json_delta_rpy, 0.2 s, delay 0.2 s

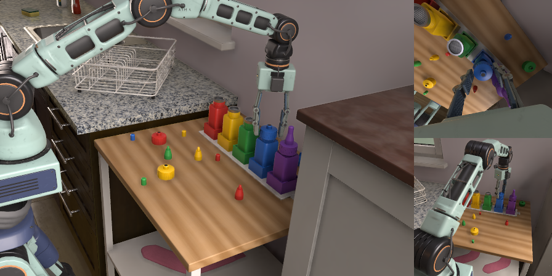R 674 -126 149, 0 0 -100, 85 -52 0, 56. Base. Camera -85 -1015 700, 47 75 -46, 86 -51 5

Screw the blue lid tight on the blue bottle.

{"arm": {"rotation": {"roll": 0.0, "pitch": 0.0, "yaw": 13.0}, "grip": 0.37}}
